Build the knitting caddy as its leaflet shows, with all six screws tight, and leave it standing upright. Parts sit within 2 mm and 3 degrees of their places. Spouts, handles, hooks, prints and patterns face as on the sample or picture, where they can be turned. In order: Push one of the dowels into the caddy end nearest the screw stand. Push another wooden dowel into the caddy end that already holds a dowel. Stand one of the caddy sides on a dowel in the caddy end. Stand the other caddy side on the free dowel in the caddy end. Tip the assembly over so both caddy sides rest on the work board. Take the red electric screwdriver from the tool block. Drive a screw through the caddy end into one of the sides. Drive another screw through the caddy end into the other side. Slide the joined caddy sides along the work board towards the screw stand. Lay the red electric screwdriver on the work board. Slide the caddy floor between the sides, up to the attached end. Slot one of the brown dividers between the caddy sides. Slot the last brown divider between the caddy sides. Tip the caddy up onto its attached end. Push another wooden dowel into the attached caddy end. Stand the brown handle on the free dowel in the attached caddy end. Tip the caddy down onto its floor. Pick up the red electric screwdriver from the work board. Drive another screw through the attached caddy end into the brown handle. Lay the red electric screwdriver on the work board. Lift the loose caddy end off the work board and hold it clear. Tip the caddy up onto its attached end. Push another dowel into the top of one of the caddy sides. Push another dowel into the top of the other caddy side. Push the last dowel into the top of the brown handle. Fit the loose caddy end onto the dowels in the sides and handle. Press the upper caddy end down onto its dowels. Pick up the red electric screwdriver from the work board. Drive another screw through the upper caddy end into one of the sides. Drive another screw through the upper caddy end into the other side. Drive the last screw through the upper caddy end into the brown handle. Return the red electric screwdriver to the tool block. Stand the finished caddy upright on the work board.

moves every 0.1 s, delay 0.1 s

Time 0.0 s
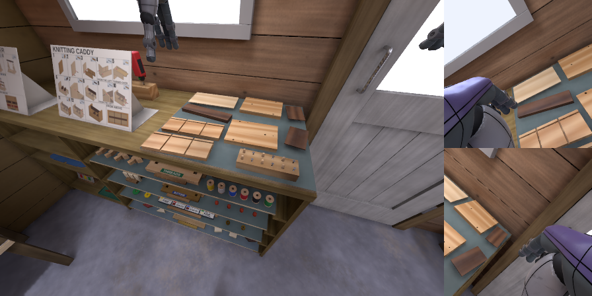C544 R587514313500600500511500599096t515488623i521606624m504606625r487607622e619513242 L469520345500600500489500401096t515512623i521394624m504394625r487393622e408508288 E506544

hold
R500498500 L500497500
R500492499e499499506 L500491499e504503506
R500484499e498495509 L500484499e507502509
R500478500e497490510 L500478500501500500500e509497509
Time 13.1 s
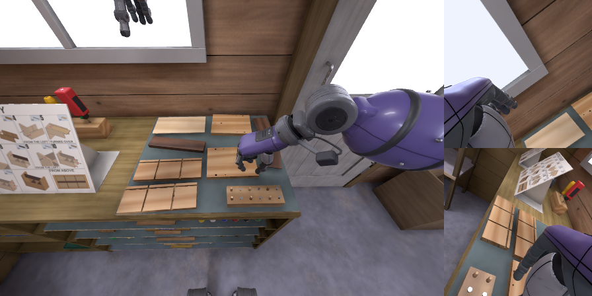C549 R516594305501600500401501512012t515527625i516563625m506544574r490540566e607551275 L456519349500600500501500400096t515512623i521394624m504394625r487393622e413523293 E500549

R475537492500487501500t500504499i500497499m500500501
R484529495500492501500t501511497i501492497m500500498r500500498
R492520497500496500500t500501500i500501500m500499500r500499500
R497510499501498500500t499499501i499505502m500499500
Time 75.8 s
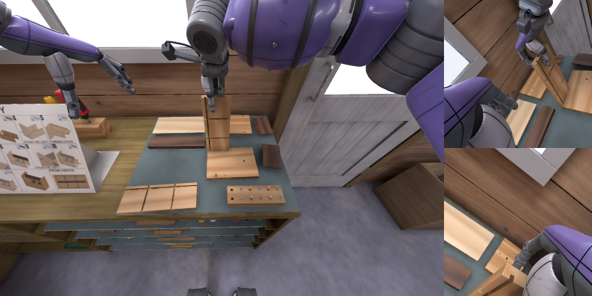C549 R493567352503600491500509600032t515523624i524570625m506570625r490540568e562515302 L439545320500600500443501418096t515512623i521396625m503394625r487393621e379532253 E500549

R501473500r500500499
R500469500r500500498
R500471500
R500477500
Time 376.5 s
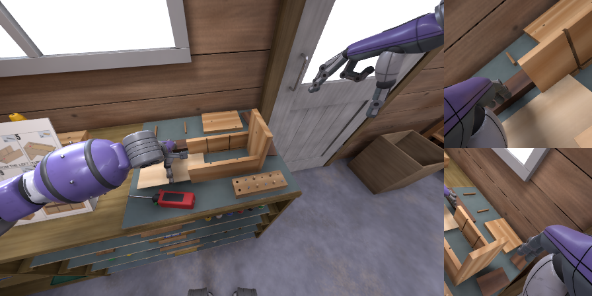C549 R562545322500600500442500582096t515488623i524606624m506606626r490540566e622531255 L455616329498600496516497401096t515530613i521377613m504376614r487376610e395567266 E500549

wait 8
R499505502501498501500t500510502i500492502m500496500 L493500499501500498500t500495503i500503503m500505504r500505503
R498510504501495502500t500516502i500486502m500490500 L483499497501499497500t500491506i500509507m500510508r500510507
R496517506501491503500t500517502i500485501m500489500 L470499495502497495500t500488507i500512508m500512508r500512508
R495523509502488505500t500512500i500490499m500489499 L460499494503496493500i500513509m500513508r500511507
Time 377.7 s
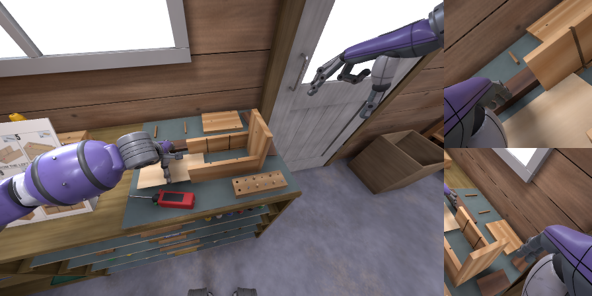C549 R562548323498600501438498579083t515499625i524596626m506600626r490540566e622533254 L450616328501600498517497402096t515524617i521382617m504383620r487382615e390564260 E500549

R494528512503485506500t500510500i500491500m500489500 L452499493503496491500i500513506m500514504r500511505
R494529512503484506500t500511500i500489500m500488500 L449498492503496491500t500498501i500511504m500513502r500511503
R494530512502484506500t500513500i500488500m500488500 L450498492503495491500t500496502i500510502m500512500r500510502
R494530513502484506500t500511500i500489500m500488500 L455499494503495492500t500494503i500508501m500512500r500511501
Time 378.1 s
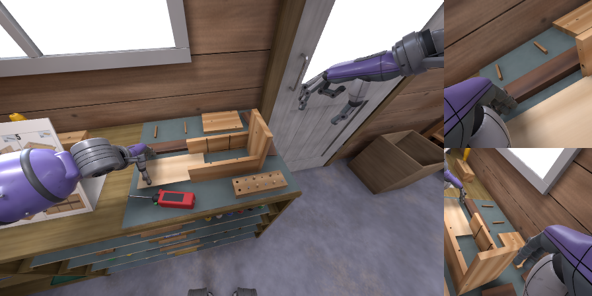C549 R559560328489599503423490563056t515513625i524582626m506586625r490540566e622538255 L430615325513599503523500403096t515517621i521398625m504399625r487397621e378550243 E500549

R494532514503483506500t500509500i500488500m500488500 L465499495502497494500t500489504i500511501m500513501r500512500
R494531513503484506500t500509500i500488500m500488500 L479499497501498496500t500489502i500513500m500513500r500511500
R494531513503484506500t500510500i500487500m500488500 L490500499t500490501i500512500m500512500r500511500
R494531513503484506500t500511500i500488500m500488500e488516518 Lt500491500i500511500m500505500r500511500
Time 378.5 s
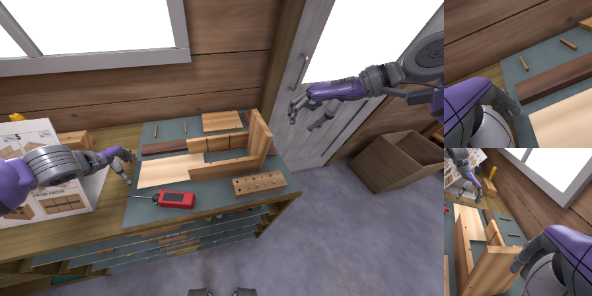C549 R556573333479598502411480542029t515525625i524567626m506571625r490540566e618546261 L418615323521597506528500404076t515505624i521412625m504415625r488410622e376543237 E500549

R493531513503483506500t500510500i500493500m500489500 Lt500488500i500505500m500504500r500505500
R494530513503484506500t500505500i500495500m500495500 L500500500t500488500i500504500r500505500
R494531513503484506500t500502499i500498499 Lt500488500r500502500
R494531513503484505500t501506498i499496499m500497499r500500499 Lt500497500i500504500m500502500
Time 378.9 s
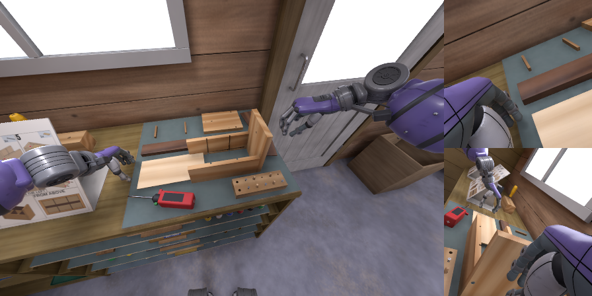C549 R553586339469595500406470518009t515535625i524558626m506559626r490540566e611554270 L417615323521598506528500404057t515492624i521420625m504420625r488419622e376543237 E500549

R493531514503484505500t500501500i500500499m500498500r501500500 Lt500487499i500509499m500505499
R493531514503484505500i500501500r501500500 Lt500497500i500499500m500499500
R492533512502485505500r500500501 Li500497500m500498500
R491534509502487504500r499500500
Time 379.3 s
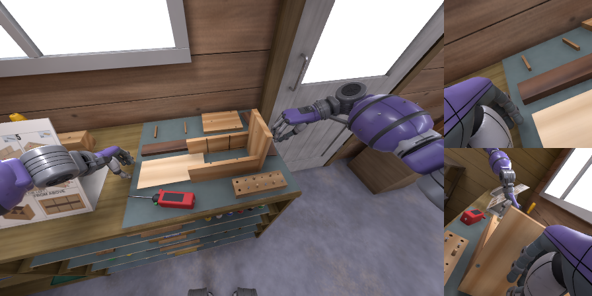C549 R549600344461592495408461494006t515536625i524557625m506558625r491540566e596561282 L417615323521598506528500404045t515483624i521424625m504422625r488420622e376543237 E500549

R488534505502491503500
R487531502501495501500
R488523500
R488513499
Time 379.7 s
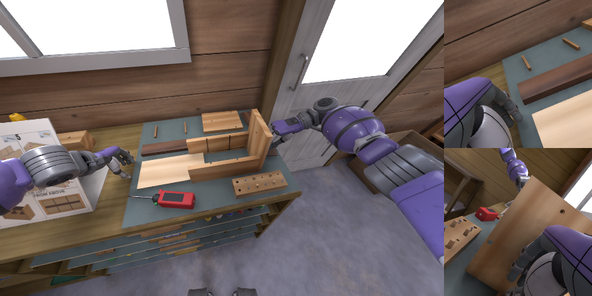C549 R544614346458590491411457482007t515536625i524557625m506558626r490540566e585566288 L417615323521598506528500404049t515485624i521421625m504420625r488420622e376543237 E500549

R491506499
R495502499
hold
Rm501500500
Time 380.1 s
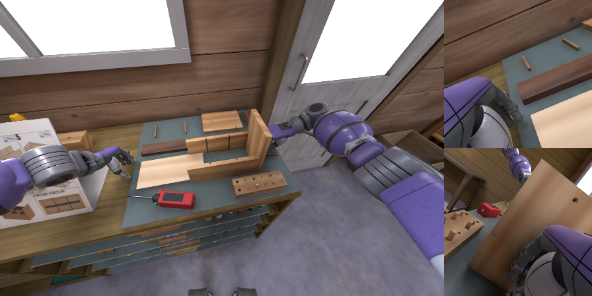C549 R541616346459591492411458483006t515536625i524557625m506557625r490540566e585567287 L417615324521598506528500404049t515485624i521421625m504420625r488420622e376543237 E500549

R499500500m501501500
hold
hold
L500504500
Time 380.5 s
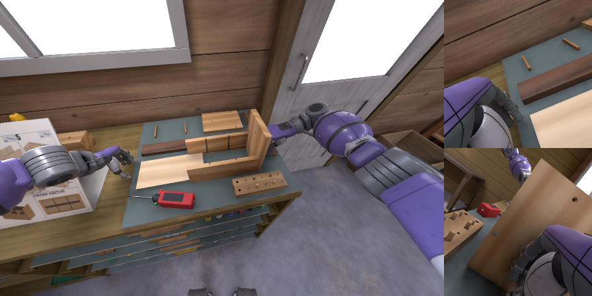C549 R540616346459591492411458483006t515536625i524557625m507557625r490540566e585567287 L417615323521598506528500404049t515485624i521421625m504420625r488420622e376543237 E500549

L500508499
L502512500
L503513500
Rm500502500 L506511501
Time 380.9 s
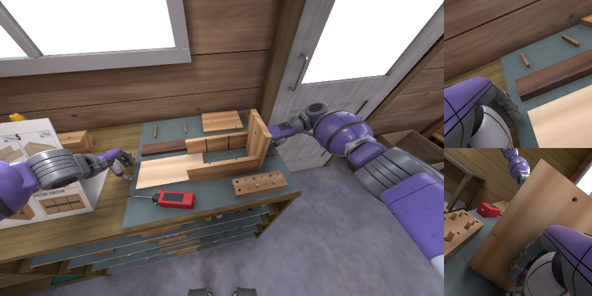C549 R540616346459591492411458483006t515536625i524557625m507557625r490540566e585567287 L418620323521597506528500404049t515485624i521421625m504420625r488420622e376545238 E500549

L508506502
Rm500502501 L510502502
L511500502
L514500502t501501500e502505507
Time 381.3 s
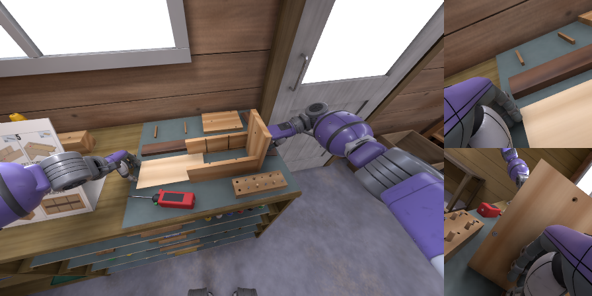C549 R541616346459591492411458483006t515536625i524557625m507557625r490540566e585567287 L421621324521598506528500404049t514485624i520420625m504420625r488420622e377548239 E500549

Re503497500 L517500503
Rm500502500 L519501503t503502500
L522501503
Rm500503501 L523501503i502501500
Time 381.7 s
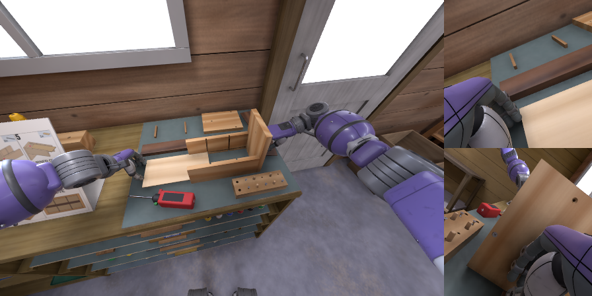C549 R541615346459591492411458483006t515536625i524557625m506556625r490540566e585566287 L428621326520598506529500404049t512485624i519420625m504420625r488420622e379552243 E500549

L525501504t505502501
Rm500504501 L523501504t504502501
Rm500504501 L523501503i501501501
L523501503t503502500
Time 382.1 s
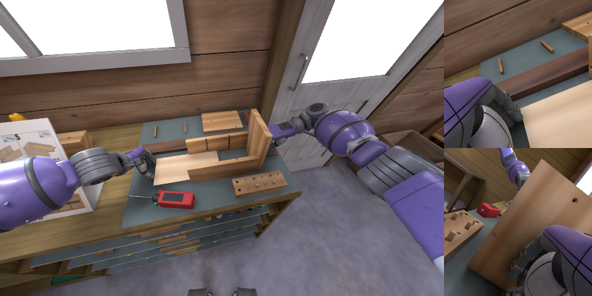C549 R541616345458591492411458483006t515536625i524557625m506556625r490540566e585566287 L437621327521598506528500404050t515486625i522421625m504420625r488420622e381557248 E500549

L523501504
Rm500504501 L522502504
Rm500504501 L522502503
L521501504t501500500e510510513
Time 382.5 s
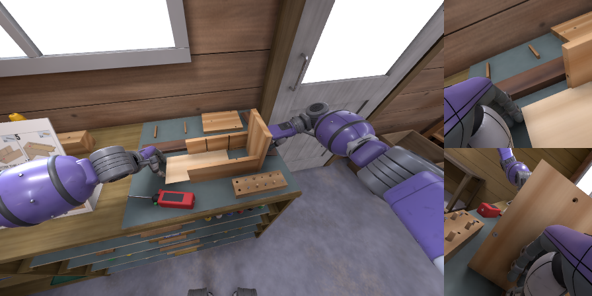C549 R540616345458591492411458483007t515536625i524557625m506559626r490540566e585566287 L446621329521598506528500404051t517487624i522422626m504420625r488420622e386564253 E500549

L520499504t499499500i499499499
Rm500502500 L520500504
Rm500501500 L520500504t498499500
L521500504t499499500
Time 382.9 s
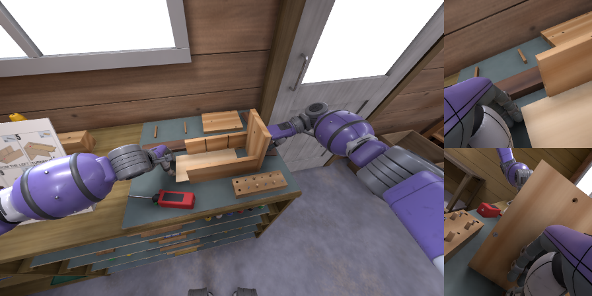C549 R540616346459591492411458483008t515536625i524557625m506560626r490540566e585566287 L455621331521598506528500404051t516486624i521421625m504420625r488420622e391568258 E500549

Rm500500499 L520500503
Rm500499499 L518500503
L515500503
L512500503
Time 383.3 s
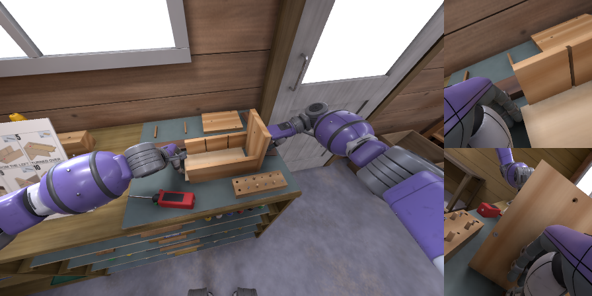C549 R540616346459591492411458483007t515536625i524557625m506559625r490540566e585566287 L463621332521598506528500404050t515486624i521421625m504420625r488420622e396572263 E500549

Rm501499501 L509500502
L507500501
L506500501
Rm500499500 L505500501
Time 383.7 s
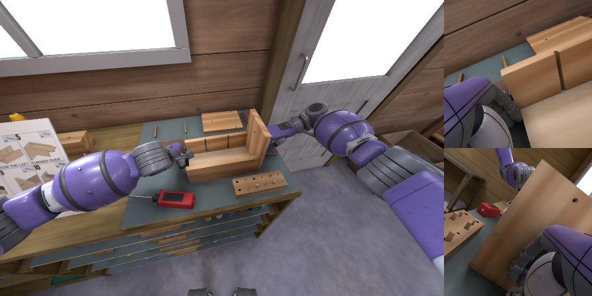C549 R540616346459591492411458483007t515536625i524557625m507558626r490540566e585566287 L466621333521598506528500404050t514486624i521420625m504420625r488420622e399574265 E500549

hold
Rm499500500 L503500500
L502500500t502500500
Rm499501500
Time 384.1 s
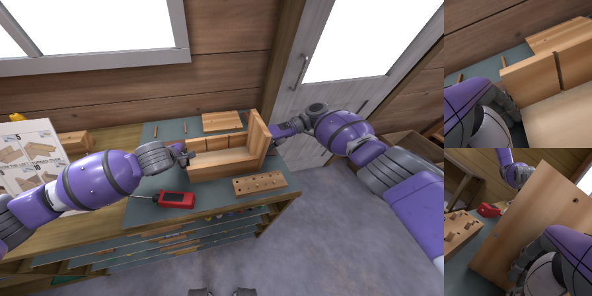C549 R541616345459591492411458483006t515536625i524557625m506556625r490540566e585566287 L466621333521598506528500404050t514486624i520420625m504420625r488420622e399574265 E500549

Li501501501
Rm500502500 L500499500t503500500
L495496498
L488491496i501501500e488489495
Rm500502500 L483480495500499500500e484483495
L483468496t499500500i500500499e484479496
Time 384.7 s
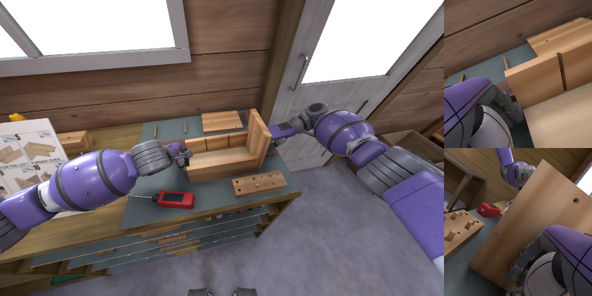C549 R540616345459591492411458483006t515536625i524557625m506557625r490540566e585566287 L463618332521598506528500404050t516486624i521421626m504420625r488420622e395570263 E500549

Rm501502500 L488457498
Rm501502501 L494456499
L497463499
L498475500
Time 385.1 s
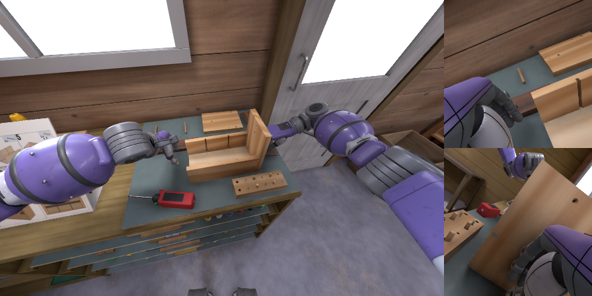C549 R540616346459591492411458483007t515536625i524557625m507558625r490540566e585566287 L459601331521598507529500404050t516485624i521421625m504420625r488420622e391563264 E500549

L499488500
L500496500
hold
hold
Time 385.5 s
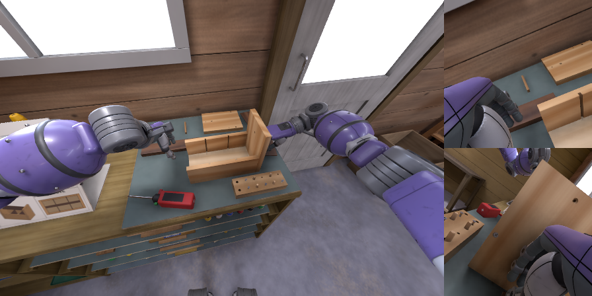C549 R540616346459591492411458483007t515536625i524557625m507558626r490540566e585566287 L459596331521598506529500404050t515485624i521421625m504420625r488420622e391561265 E500549

Lt500501500i500498500
Rm499500500 Lt499507501i500492502m500496501r500506498
Lt499516501i501482501m501487501r500523488
Rm499499500 Lt500522499i502481500m502479501r502539465
Lt500520498i502482498m502478500r502531454
Lm501485499r502516459
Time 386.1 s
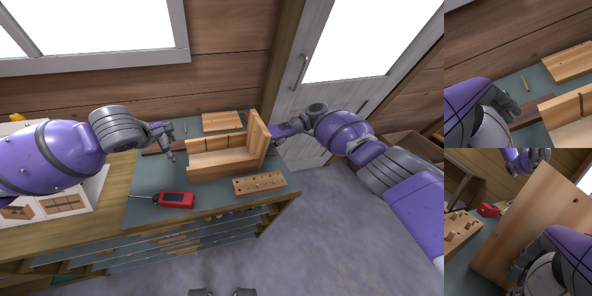C549 R540616346459591492411458483007t515536625i524557625m506558625r490540566e585566287 L459596331521598506529500404085t515503625i523402626m505404626r489453599e391562265 E500549

hold
Rm501500500 Lr500500492
Lr500500497
hold
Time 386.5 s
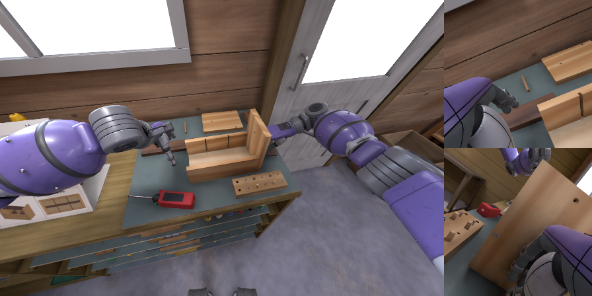C549 R540616346459591492411458483006t515536625i524557625m507557625r490540566e585566287 L459596331521598506529500404096t515512623i523395624m506393625r490460567e391562265 E500549

hold
hold
hold
hold
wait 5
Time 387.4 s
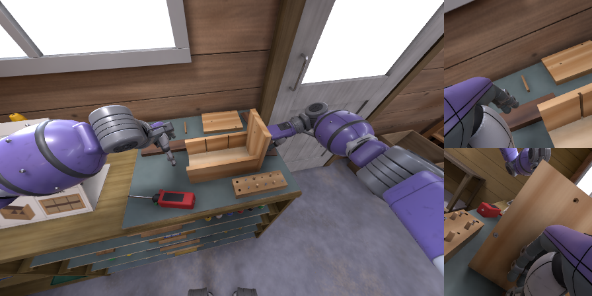C549 R540616346459591492411458483006t515536625i524557625m507557625r490540566e585566287 L459596331521598506529500404096t515512623i523395624m506393625r490460566e391562265 E500549

R504496500t500496500i500505500m500505500 L498494499500503500500
R508492501t500490500i500510500m500510500 L496488498500506501500
R512487503t500485500i500515500m500515500 L492478497501510503500
R515484504500501498500t500482500i500517501m500517500 L490471495501515504500
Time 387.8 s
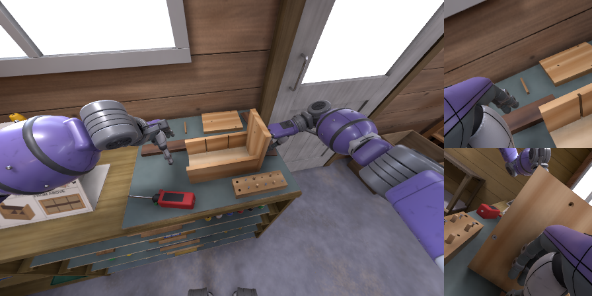C549 R543613346459591492411458483024t515527625i524566625m507566625r490540566e586564288 L457591330520598505521501402096t515512623i523395624m506393625r490460566e389558264 E500549

R513483505501503494500t500482500i500518501m500518500 L488465494501518504500
R508486505501504489500t500482500i500518500m500518500 L487464493500518505500
R503490506502505486500t500482500i500518500m500518500 L487463493500518505500
R499493507502506484500t500486499i500513499 L487464494501518504500
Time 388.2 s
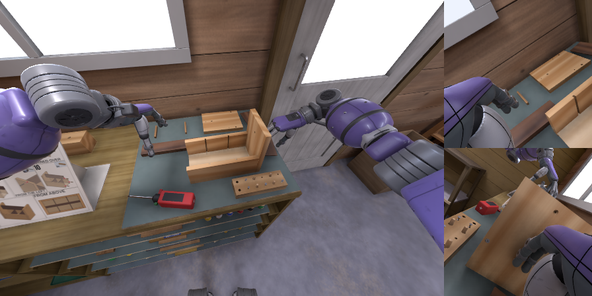C549 R548607349472596495405471487069t515505625i524589626m507589626r490540566e591560286 L451576327514599502494502400096t515512623i523395624m506393625r490460566e383548259 E500549

R498495507502507483500 L486463494501519504500
R497497506502506483500m500503500 L487463493501519505500e493480492
R498506505501505486500 L487463493500519505500
R498514504501504490500 L487463493500518505500
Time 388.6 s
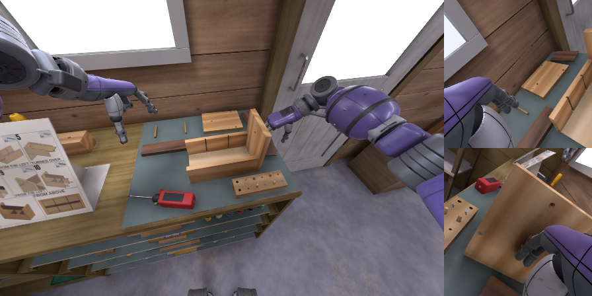C549 R548607351495600499400495495084t515497624i524596625m507596626r490540566e593556287 L445560324507600500467502406096t515512623i523395624m506393625r490460566e381540256 E500549

R499517502501502495500 L488466494501517505500
R499516500 L489469494501516504500
R499511500500500499500 L492476495500513503500
Rm499500499 L494484497500508502500
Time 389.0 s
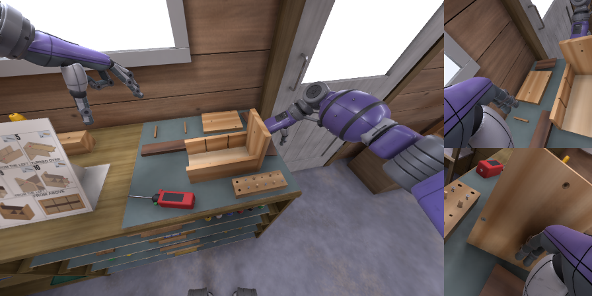C549 R547613352500600500400500497084t515497624i524596625m507596626r490540566e592558287 L441547321501600500446501416096t515512623i523395624m506393625r490460566e381537257 E500549

Rm499501499 L497493499500504501500
L499498500
hold
hold
hold
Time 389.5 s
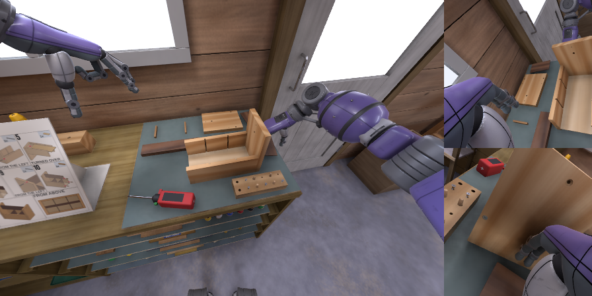C549 R548613352500600500400500497084t515497624i524596625m506596625r490540566e592558287 L440545321500600500443500418096t515512623i523395624m506393625r490460566e381536257 E500549

hold
Rm501502500
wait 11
R500503500
R500508500
R500513499e499502500
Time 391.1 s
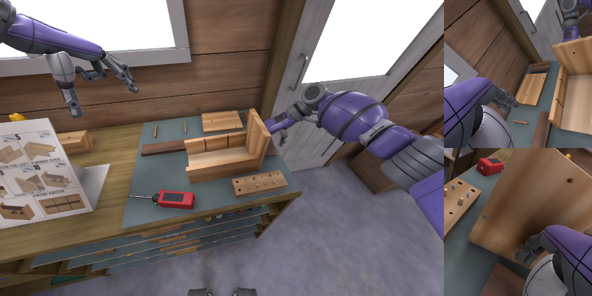C549 R548615352500600500400500497084t515497624i524596625m507597625r490540566e592559287 L440545321500600500443500418096t515512623i523395624m506393625r490460566e381536257 E500549

R500516499m499500500
R500513500
R500510500m500499500
R500505500
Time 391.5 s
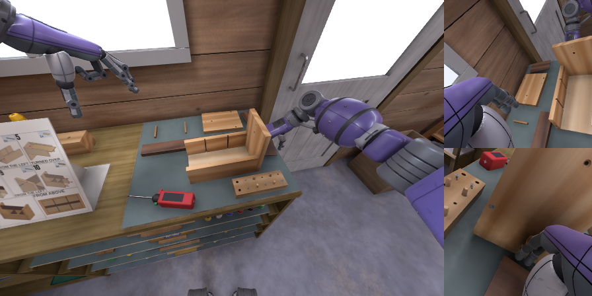C549 R548620352500600500400500497084t515497624i524596625m506597625r490540566e591560287 L440545321500600500443500418096t515512623i523395624m506393625r490460566e381536257 E500549

R500502500
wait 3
Rt500506500i500494500m500495500
Rt500507500
Ri500494500m500495500
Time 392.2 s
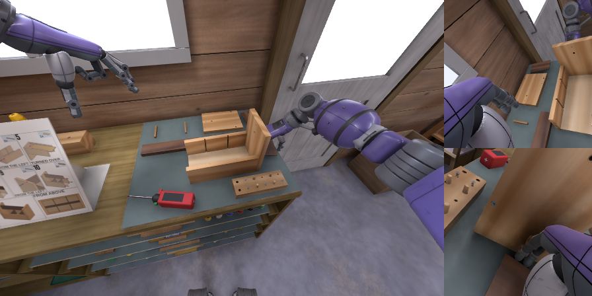C549 R548621352500600500400500497076t515502624i524592625m506593625r490540566e590561287 L440545321500600500443500418096t515512623i523395624m506393625r490460566e381536257 E500549

Rt500506500i500494500m500495500
Rt500506500i500494500m500495500
Rt500502500i500499500m500495500
Rt500503500i500498500m500499500
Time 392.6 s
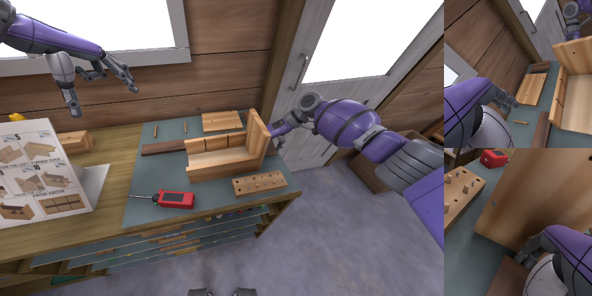C549 R548621352500600500400500497069t515504624i524588625m506589625r490540566e590560287 L440545321500600500443500418096t515512623i523395624m506393625r490460566e381536257 E500549

Rt501508501i499496501m500498500r500500499
Rt501513501i499494501m500496500r500500497
Rt501514500i499493500m500495499
Rr500500497
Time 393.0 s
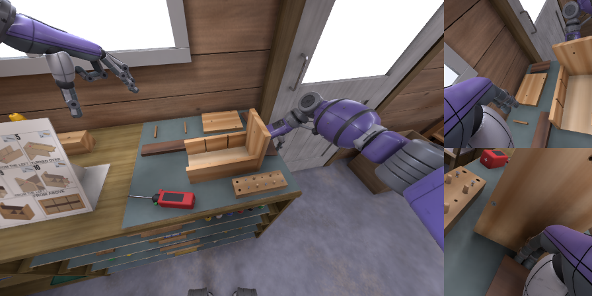C549 R548620352500600500400500497067t515506625i524588626m506589625r490540564e590560287 L440545321500600500443500418096t515512623i523395624m506393625r490460566e381536257 E500549

Rr500500497
Rt500512500
Rr500501497
hold
Ri500493500m500495500r500501497
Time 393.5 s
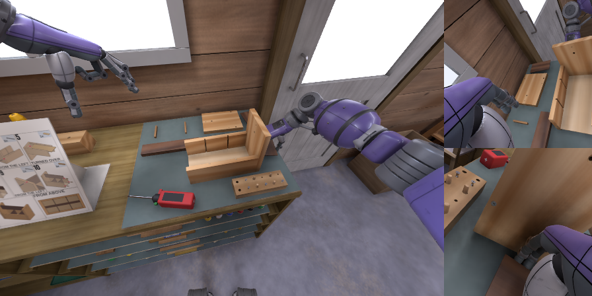C549 R548621352500600500400500497067t515506625i524588625m506588625r490541559e590560287 L440545321500600500443500418096t515512623i523395624m506393625r490460566e381536257 E500549

hold
hold
Rr500501498
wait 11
R500498500 L501501504501502498500t500491501i500508501m500505500
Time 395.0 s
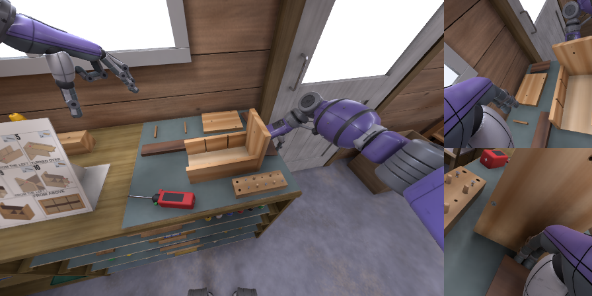C549 R548621352500600500400500497067t515506625i524588625m507589625r490542556e590560287 L440545321500600500443500418096t515512623i523395624m506393625r490460566e381536257 E500549

R500494500 L502502508502504496500t500485501i500513501m500511500
R500488501 L503503513504507494500t500485501i500514501m500512500
R500483500 L505503518506510491500t500487500i500511500m500512500
R500474500500500501500 L506504522508512489500t500487500i500511500m500512500
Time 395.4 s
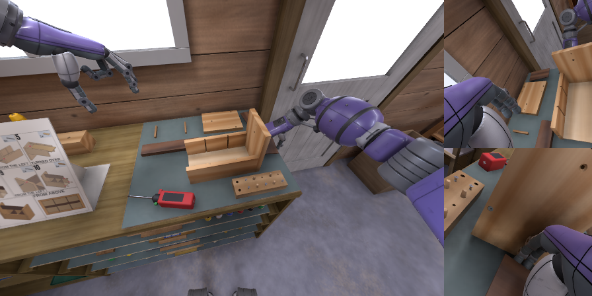C549 R548616352500600500400500497067t515506625i524588625m507589625r490542556e592559287 L442546327509599505435510424073t515496624i523410626m506406625r490460566e381539257 E500549

R500465500500500502500 L506505523509512488500t500486500i500511500m500512500
R500455500500499503500 L506505523508512488500t500486500i500511500m500512500
R500449499499499504500e507479502 L506505523508513488500t500489500i500512500m500512500
R501446500499499504500e506476503 L506505524508513488500t500491500i500512500m500512500
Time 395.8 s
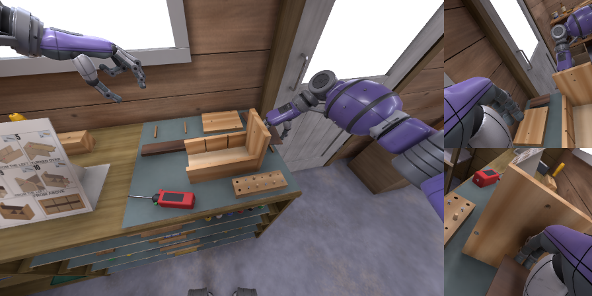C549 R547598352496600500400496496067t514506625i524588625m507589625r490542556e595552287 L445547337529595514426531440042t515480624i523424626m506421625r490460566e383545260 E500549

R501447500499499503500 L506506523508512488500t500499500i500506500m500512500
R500446500499499504500 L507506523508512488500t500498500i500505500m500505500
R499447500499499504500 L506505524508512488500t500501500i500502500m501500500e517516520
R492455500499499505500 L506505524508512488500t501493499i500505499m500502499r500500499
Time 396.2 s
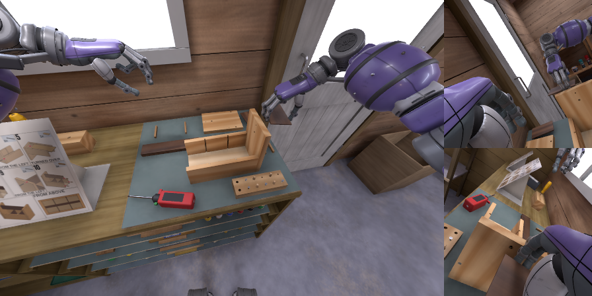C549 R547575352491600499401491495067t514506625i524588625m507589625r490542556e596543289 L448549347548586517424551459031t515477624i523432626m506430625r490460566e389552268 E500549

R483464500499499506500 L507505524508513489500t500499500i500501500m500502500r501500500
R469478500499498508500 L506506523508512489500t500496499i500502499m500503499
R458490501499497510500e485502510 L505505521507511490500t501490498i500504499m500505499r500499498
R450498500499497511500 L504505516505508492500t500500501i500499500m500501500r499500500
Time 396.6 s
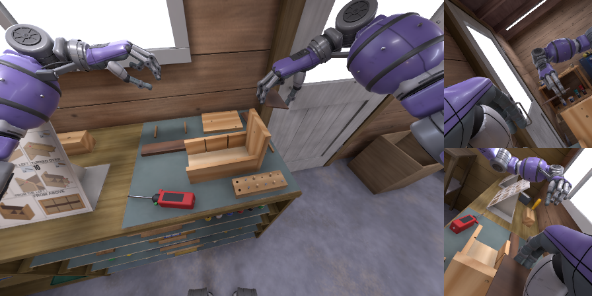C549 R535564352480598497402479492067t514506625i524588625m507589625r490542556e591541292 L451551357565575516428567479022t515471623i523435625m506433625r491460566e400557279 E500549

R448499500499498511500 L504502511504505495500t500502501m500499501
R447501499498498511500 L502501505r500500501
R446501500498498511500 L500500502501501500500
R446501500499498511500e474510510 L499500500
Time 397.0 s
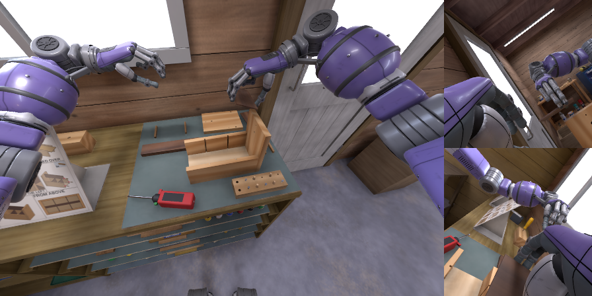C549 R512564351465593494407464490067t514506625i524588625m507589625r490542556e581546297 L453552360569571515431570485025t515473624i523433625m506433625r490460566e405557283 E500549

R446501500499497512500e473510509
R448501500499497512500e470511509
R448502500499498511500e467512507
R448500500499498512500e465510506
